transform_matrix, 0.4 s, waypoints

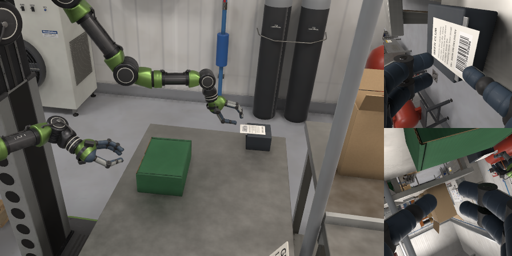R 339 -81 176, 82 43 -38, -34 90 28, 22, tips 0 -20 145, 12 19 146, -12 19 146. L 740 358 128, 83 4 -56, -56 -3 -83, 30, tips 0 24 146, 12 -23 146, -12 -23 146. Base. Camera 775 -1082 943, -14 84 -52, 98 17 1
right matrix: -0.462 -0.342 0.818 0.339 0.104 0.895 0.433 -0.081 -0.881 0.285 -0.378 0.176; gripper: 0.022; thumb: 0.000 -0.020 0.145; index: 0.012 0.019 0.146; middle: -0.012 0.019 0.146
left matrix: 0.050 -0.560 0.827 0.740 -0.999 -0.033 0.038 0.358 0.006 -0.828 -0.561 0.128; gripper: 0.030; thumb: 0.000 0.024 0.146; index: 0.012 -0.023 0.146; middle: -0.012 -0.023 0.146
base: 0.000 0.000 0.000

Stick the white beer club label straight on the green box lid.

right matrix: -0.463 -0.342 0.818 0.339 0.104 0.895 0.433 -0.081 -0.880 0.285 -0.379 0.175; index: 0.012 0.018 0.146; middle: -0.012 0.018 0.146
left matrix: 0.037 -0.552 0.833 0.745 -0.999 -0.015 0.034 0.359 -0.006 -0.834 -0.552 0.113; gripper: 0.029
base: 0.000 0.000 0.001
